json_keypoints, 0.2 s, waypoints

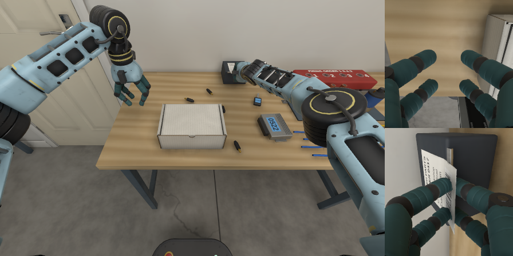R 829 -222 84, 87 0 -50, -50 -1 -87, 0, tips 19 -4 131, 19 7 131, -19 8 130, -19 -5 131. L 553 191 148, 0 0 -100, 0 -100 0, 24, tips 18 20 131, 19 -20 131, -19 -20 131, -19 20 131. Base. Head 0 50. Camera 132 0 495, 64 0 -77, 0 -100 0
{"right": {"points": [724.5, -222.6, 144.2, 833.6, -222.2, 93.0, 823.6, -222.3, 75.7], "thumb": [18.6, -4.5, 131.1], "index": [18.6, 7.3, 131.3], "middle": [-18.6, 7.7, 130.3], "ring": [-18.6, -4.8, 131.0]}, "left": {"points": [553.1, 191.5, 267.8, 552.8, 169.4, 147.9, 552.6, 213.1, 147.8], "thumb": [18.3, 19.6, 131.4], "index": [18.6, -20.3, 130.8], "middle": [-18.6, -20.1, 131.1], "ring": [-18.6, 20.1, 131.0]}, "base": [0.0, 0.0, 0.000], "head": [0.000, 0.872]}

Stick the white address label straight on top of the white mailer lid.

{"right": {"points": [716.6, -222.9, 167.0, 825.5, -222.3, 115.5, 815.5, -222.4, 98.2], "thumb": [18.6, 7.6, 125.4], "index": [18.6, -10.0, 122.7], "middle": [-18.6, -5.8, 123.4], "ring": [-18.6, 11.0, 122.5]}, "left": {"points": [553.1, 191.3, 268.0, 552.8, 169.2, 148.1, 552.7, 213.0, 148.0], "thumb": [18.3, 19.7, 131.4], "index": [18.6, -20.4, 130.8], "middle": [-18.6, -20.7, 131.1], "ring": [-18.6, 20.2, 130.9]}}
